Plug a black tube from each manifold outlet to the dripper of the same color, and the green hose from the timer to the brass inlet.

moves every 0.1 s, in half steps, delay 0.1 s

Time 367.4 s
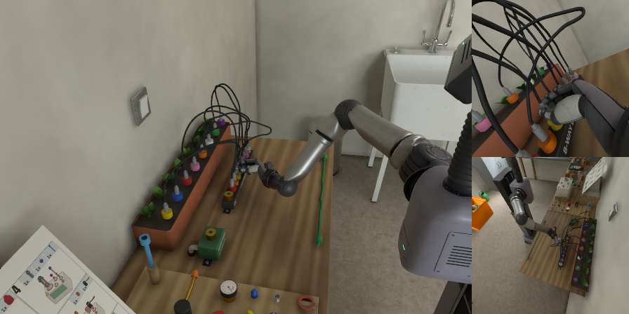C534 R497681507402511517517500599006t514530604i520547606m505549606r491536547e583624488

R499484498
R499486498
hold
R500494500
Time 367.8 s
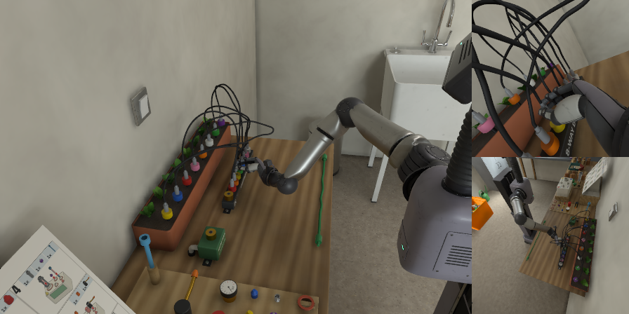C534 R497679507402511517517500599006t514530604i520547605m504549606r491536547e583623488

hold
hold
R501498497
hold
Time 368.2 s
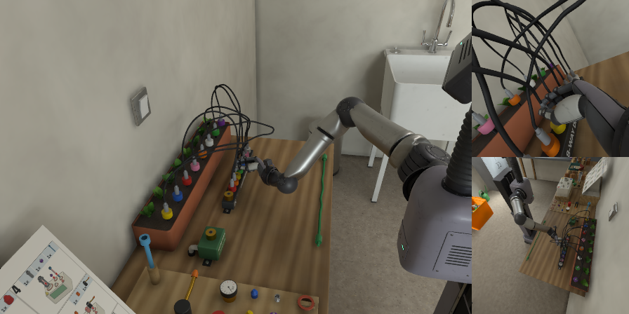C534 R497679507402511517517500599006t514530604i520547605m504549606r491536547e584623488

hold
hold
R500498496
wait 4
R502500499504500495500
R503502498509500492500
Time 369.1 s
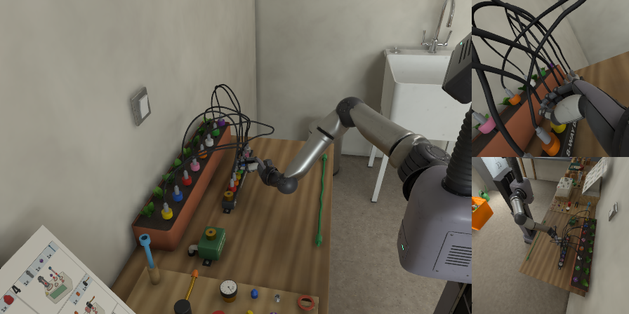C534 R497679507402511517517500599006t514530604i520547605m504549606r491536547e584623488

R503504498
R503506498504500495500
R502508499
R502510499
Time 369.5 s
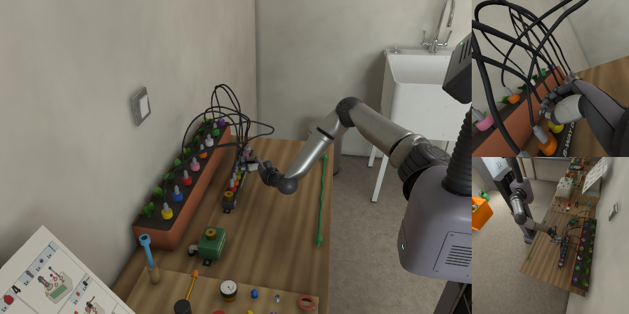C534 R497680507402514517517496599006t514530604i520547605m504549606r491536547e583623488

R499510498
R498510497
R498512497
R497516495
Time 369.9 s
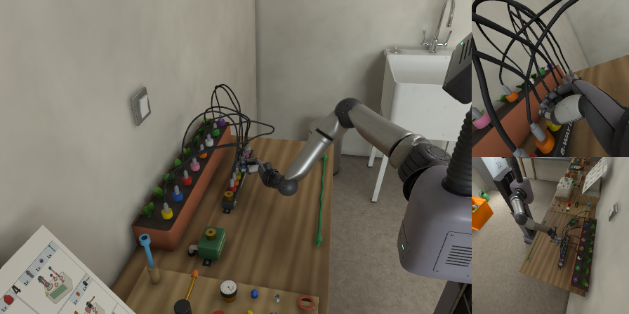C534 R497682507402514517517496599006t514530604i520547606m504549606r491536547e582623487

hold
hold
hold
R498516497
